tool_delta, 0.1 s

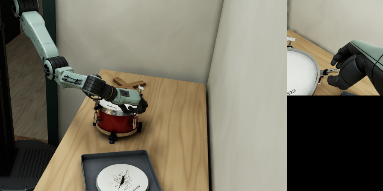R 35 861 1396, 25 91 34, 95 -30 10, 32, tips 19 31 148, 31 81 150, 8 82 149, -14 48 80. Base. Camera 1848, 5 49 87, 100 -9 0

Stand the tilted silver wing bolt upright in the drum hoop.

R500500500500500500497t500503500i500497500m500497500r500500500 B500500500
